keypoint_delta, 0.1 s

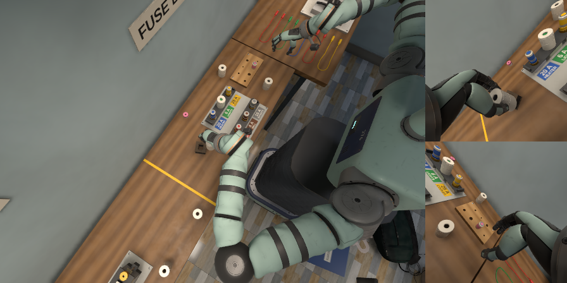R 306 709 627, 0 100 0, -93 0 37, 47, tips 12 10 105, 18 69 106, 3 69 106. L 8 731 225, 0 100 0, 83 0 -56, 28, tips 13 -18 104, 18 -58 105, 3 -59 105. Base. Camera 860, 2 95 30, 100 -2 0

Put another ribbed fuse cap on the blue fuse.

R500500500505500498496500502t500500500i500500500m500500500 L503493538489499515509499489t502476493i499516495m500508498 B500500500
